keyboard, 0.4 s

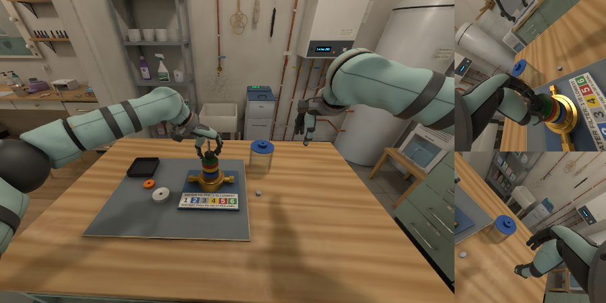R 208 246 408, 0 100 0, 2 0 100, 44, tips 12 11 104, 18 67 105, 3 68 105. L -59 333 441, -2 100 1, -91 -1 -42, 39, tips 13 -14 104, 17 -65 106, 4 -64 105. Base. Head 1 28. Camera 486, 0 59 81, 100 0 0

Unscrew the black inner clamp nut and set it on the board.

L> r2 w1 e41
